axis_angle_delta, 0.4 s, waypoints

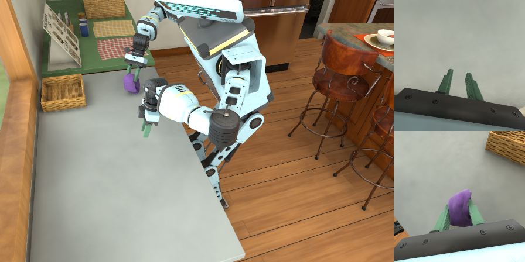R 423 -247 884, 39 46 -80, 76 -65 0, 37. L 453 266 940, 26 -1 -97, 3 100 0, 30. Base. Camera 596 1180 1741, -28 -70 -65, -94 33 5

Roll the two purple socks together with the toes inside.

right position: 0.2 0.1 0.0; rotation: -0.75 0.66 0.00 17.0; gripper: 3.7
left position: 0.0 0.0 0.0
base: 0.0 0.0 0.0
